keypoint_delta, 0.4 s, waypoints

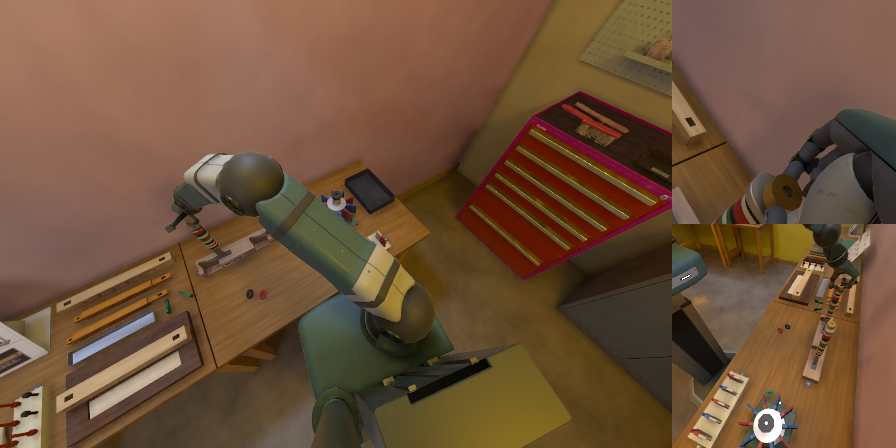R -492 684 433, -6 100 -7, -80 -1 60, 13, tips 17 27 107, 18 65 108, 7 44 66. Base. Camera 978, 0 84 54, 100 0 0

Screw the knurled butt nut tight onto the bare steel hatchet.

R538512515402474468435474464t501503498i501495498m500501497 B500500500
